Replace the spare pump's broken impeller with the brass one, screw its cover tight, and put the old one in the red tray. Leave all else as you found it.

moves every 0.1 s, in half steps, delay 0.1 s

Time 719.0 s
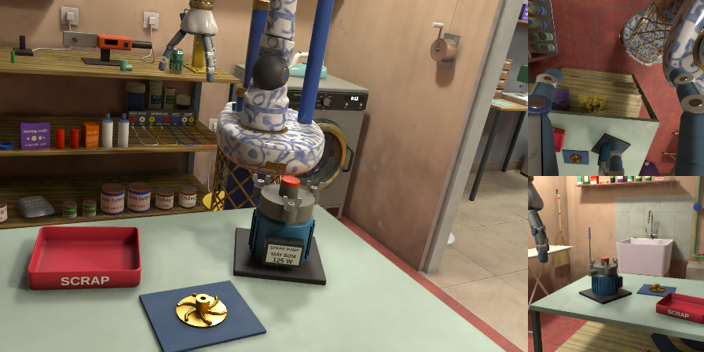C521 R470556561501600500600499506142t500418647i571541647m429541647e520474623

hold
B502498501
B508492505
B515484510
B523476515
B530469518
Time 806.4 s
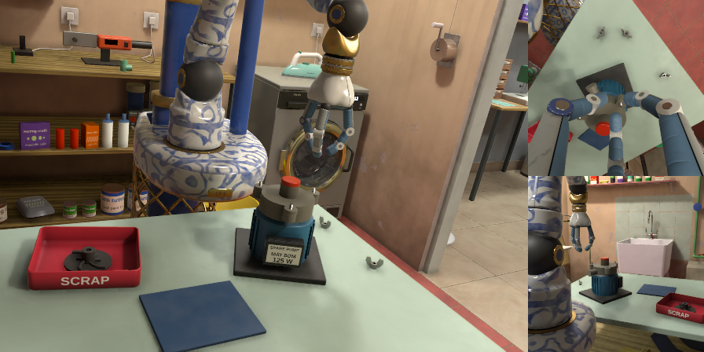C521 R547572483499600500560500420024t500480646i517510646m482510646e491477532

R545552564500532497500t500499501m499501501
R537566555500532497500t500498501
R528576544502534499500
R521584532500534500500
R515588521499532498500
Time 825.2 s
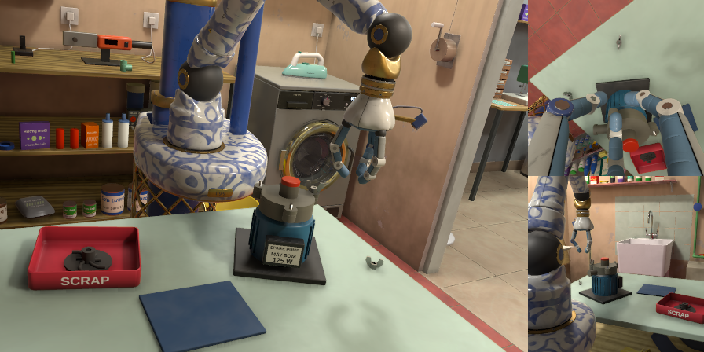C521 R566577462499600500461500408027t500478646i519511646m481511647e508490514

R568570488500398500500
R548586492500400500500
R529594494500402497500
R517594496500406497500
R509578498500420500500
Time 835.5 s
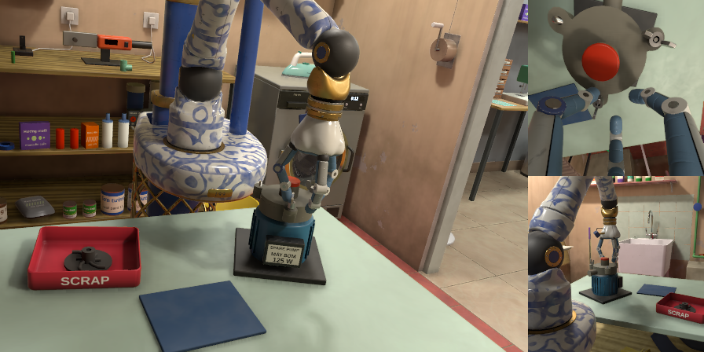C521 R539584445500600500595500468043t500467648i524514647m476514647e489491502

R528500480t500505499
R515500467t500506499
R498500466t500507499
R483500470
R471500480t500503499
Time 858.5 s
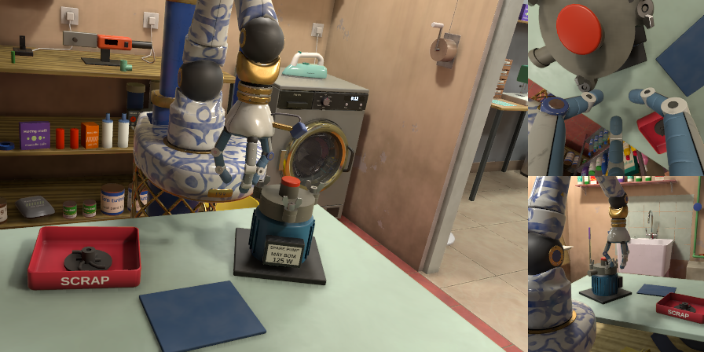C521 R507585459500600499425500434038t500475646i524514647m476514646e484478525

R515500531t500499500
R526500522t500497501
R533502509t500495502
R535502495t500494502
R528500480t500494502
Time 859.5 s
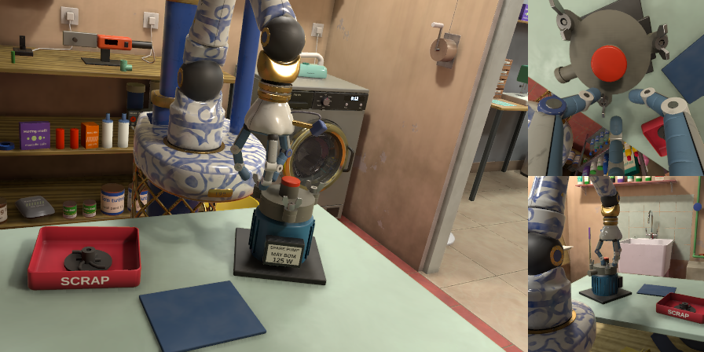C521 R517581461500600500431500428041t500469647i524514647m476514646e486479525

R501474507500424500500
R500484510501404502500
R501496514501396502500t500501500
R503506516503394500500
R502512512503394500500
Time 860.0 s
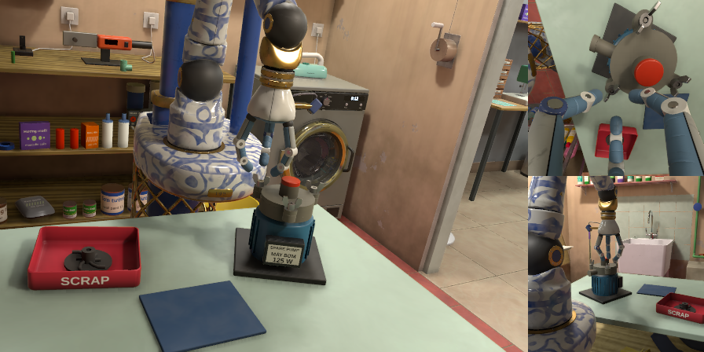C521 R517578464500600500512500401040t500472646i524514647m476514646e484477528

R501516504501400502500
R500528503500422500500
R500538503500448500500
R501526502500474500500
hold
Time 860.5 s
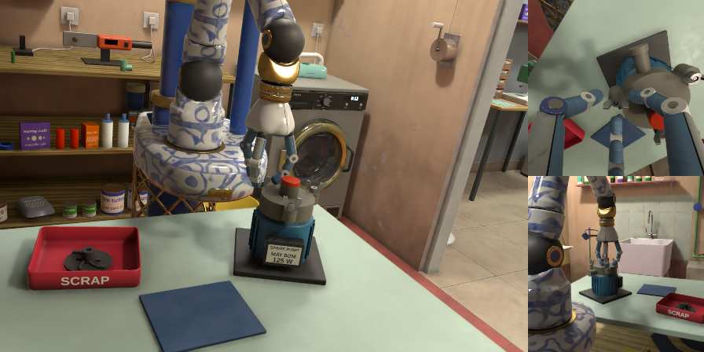C521 R517585465500600500568500427040t500472646i524514647m476514646e484478525

R500500500500500500500
hold
Rt500502500i497498500m501499500
R498500501500504500500t500508500i493496500m506496500
R500500503500506500500t500512500i489494500m509494500
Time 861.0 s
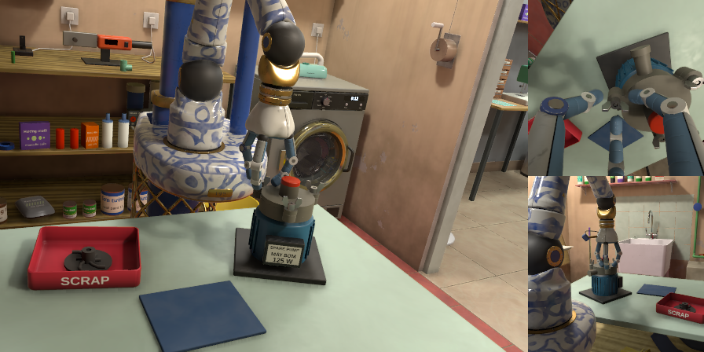C521 R517585465500600500568500426035t500475647i521512647m478513646e484478525

Rt500511500i491495500m510494500
Rt500505500i495497500m504498500
Rt500503500i497498500m504498500
Rt500502499i496498498m503499499
Rt500504498i493496496m505497497
R499500498500506500500
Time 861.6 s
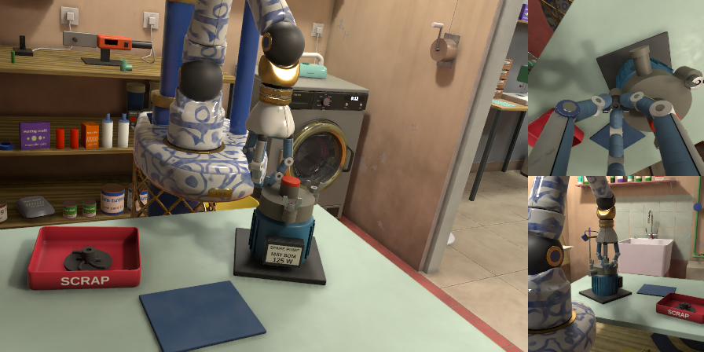C521 R517585465500600500566500425013t500486646i512506646m487508646e484478525

R499500498500542500500t500504498m505497497
R500498500499580498500t500505498i493498497m506496497
R502498499499596498500t500505497i491499496m507495496
R502498499500598500500t500506497i489498495m508494495
R500498497500598500500i488498494m509494494
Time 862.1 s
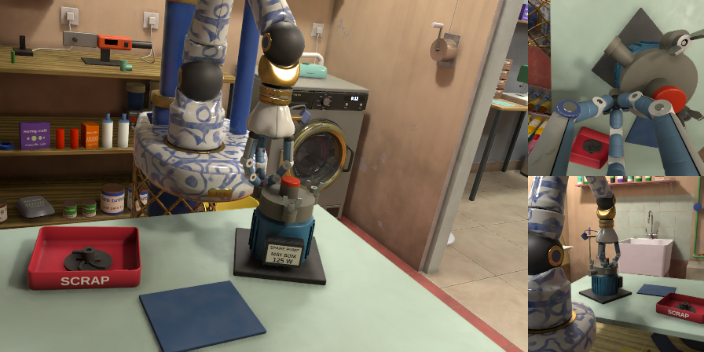C521 R518585465500600500504500400010t500488645i512503645m488507645e485478526

R500500497499598498500t500507497i488499494m510493494
R499500498499598498500t500505498i489502496m508495496
R499500498500598500500t500501500i494505499m504497499
R499502498500598500500i494506499
R499502498499598498500
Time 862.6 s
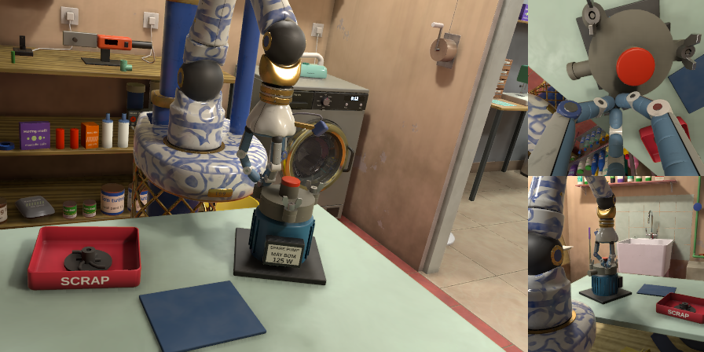C521 R518585465500600500422500438007t500489645i511502645m489506644e487478526

R499502498499598498500m504496498
R497504500500592500500
R497504500500558500500i495502499m503497499
hold
hold
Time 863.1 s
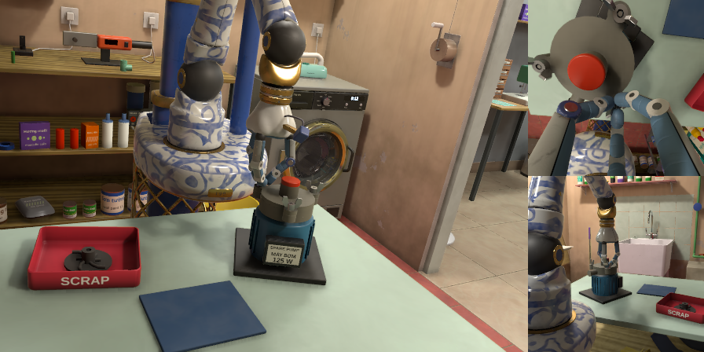C521 R518585464500600500400500496008t500489645i512499644m490508644e488478527

hold
R498502501500478500500t500499500i497502499m501497499
R497502500500456500500t500495501i502505501m497499501
R497502500500448500500t500490502i508508502m492503502
R500502500500450500500t500489501i510510502m491504502
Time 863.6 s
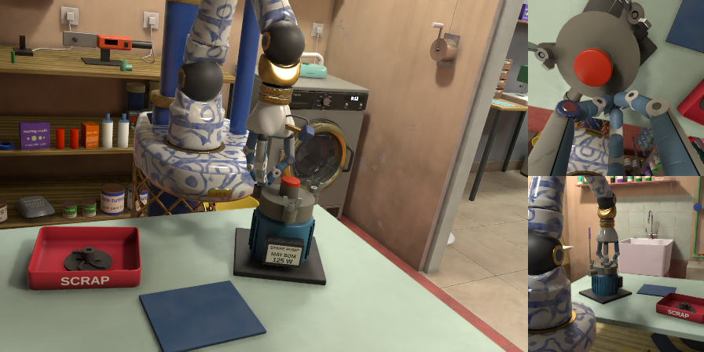C521 R517585464500600500404500470014t500484646i514501645m487508645e488478527

R500500500500468500500t500493501i509510502m492504502
Ri503507501m496502501
Rm499501500
Ri499501500
R500496500t500497500i502501500m498501500
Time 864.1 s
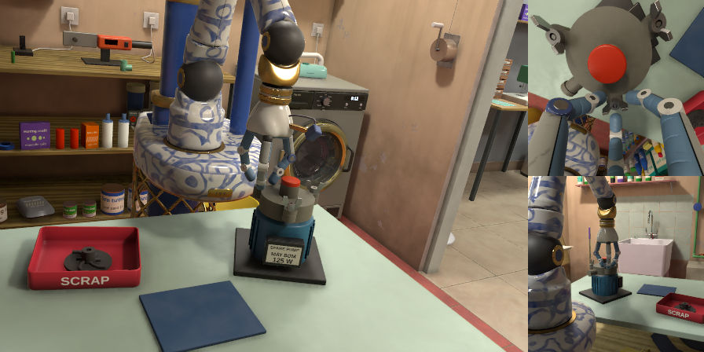C521 R517585464500600500410500457030t500477647i520512647m480511647e488478527

R498480501t500492500i507504500m493504500
R498460501t500487500i511507500m488507500
R500440503t500488500i510506500m489506500
R501426504i507504500m493504500
R500418513
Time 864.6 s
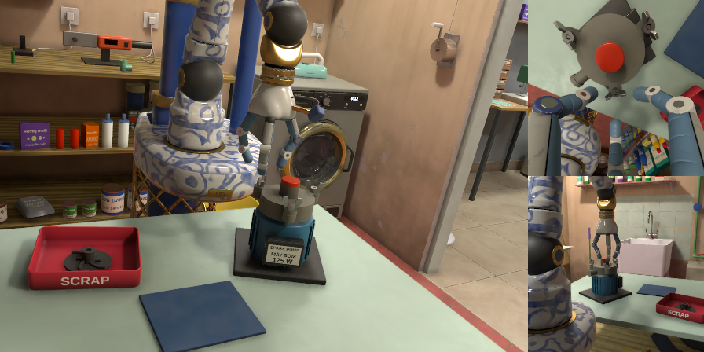C521 R518572465500600500410500457058t500463647i531518647m468518647e485476532

R501418523
R501430538
R501448551
R500472554
R501492546
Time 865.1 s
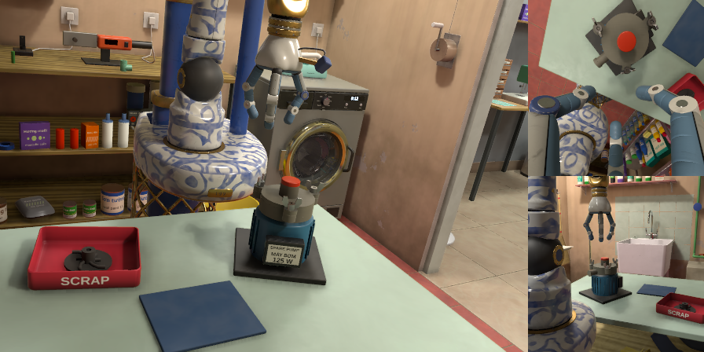C521 R518556476500600499410500457060t500462647i533519647m467519647e478474545

R500500526501500502500
hold
hold
hold
hold
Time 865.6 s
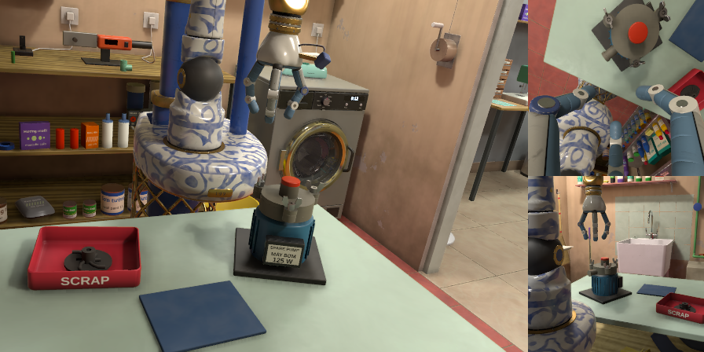C521 R518556479500600500410500457060t500462647i533519647m467519647e477474547

hold
hold
hold
hold
hold
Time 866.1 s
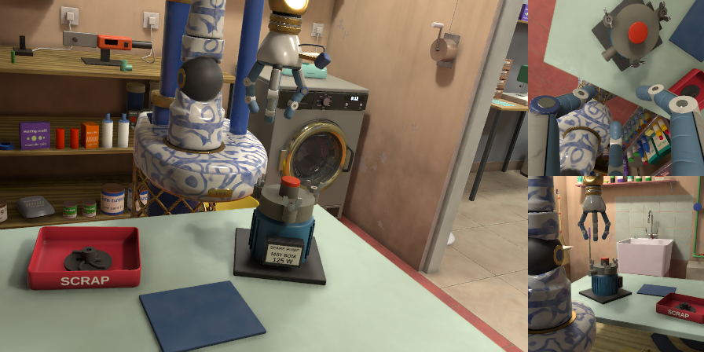C521 R518556479500600500410500457060t500462647i533519647m467519647e477474547

hold
hold
hold
hold
hold
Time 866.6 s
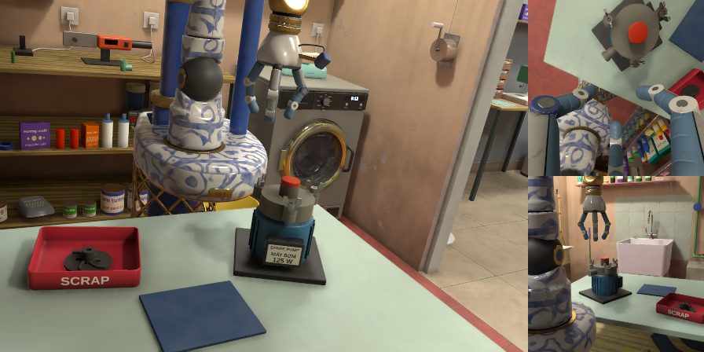C521 R518556479500600500410500457060t500462647i533519647m467519647e477474547

done
